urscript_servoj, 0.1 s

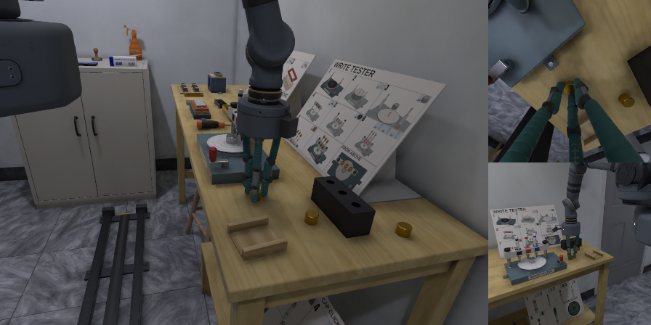R joints -46 87 66 96 -5 21 78, 459 -132 19, 0 1 -100, 83 -56 -1, 25. Torso joints 885. Base. Camera -30 -422 348, 76 50 -42, 58 -82 6
servoj([-0.8082, 1.5125, 1.1574, 1.6715, -0.0852, 0.3684, 1.3586])
rq_move(205)
set_torso([0.885])
set_base([0.000, 0.000, 0.0000])

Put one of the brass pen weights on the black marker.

servoj([-0.8136, 1.5128, 1.1109, 1.6957, -0.0918, 0.3938, 1.3574])
rq_move(218)
